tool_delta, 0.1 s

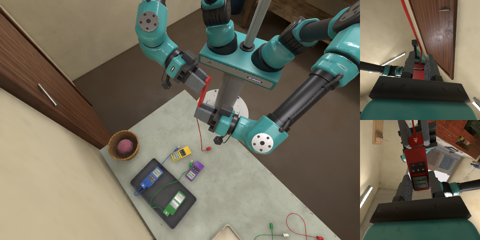R 54 427 323, 75 29 -60, 41 50 76, 39. L 54 509 276, -89 0 47, -40 -50 -77, 25. Camera 805, -2 90 43, 100 3 0

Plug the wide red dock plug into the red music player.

R504500502500501500490 L496500501500499500490
